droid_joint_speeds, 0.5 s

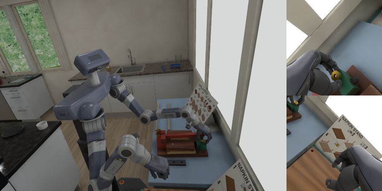R joints 73 45 -41 115 55 -105 -6, 414 -359 242, 0 0 -100, 99 17 0, 18, tips 15 24 125, 16 69 125, 7 44 74, -10 40 66, -22 39 59. L joints -18 50 2 52 -4 -65 3, 676 22 96, 0 0 -100, -97 23 0, 19, tips 16 -31 124, 23 -66 125, 6 -64 124, -10 -40 61, -21 -39 55. Torso joints 659. Base. Camera 487 -847 887, -18 88 -43, 98 13 -13

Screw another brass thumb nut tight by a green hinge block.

[0.00, 0.00, 0.00, 0.01, 0.01, -0.01, 0.00, 0.82, 0.000, 0.000, 0.000, 0.000, 0.000, 0.000, 0.000, 0.000, 0.000, 0.000, 0.000, 0.000, 0.000, 0.000, 0.000, 0.25, 0.16, -0.16, -0.28, 0.80, -0.06, -1.12, 0.78, -0.001, 0.017, 0.004, 0.000, -0.013, 0.002, 0.000, -0.007, 0.002, 0.000, 0.000, 0.003, -0.002, 0.001, 0.005, -0.001, 0.000, 0.000, 0.000]
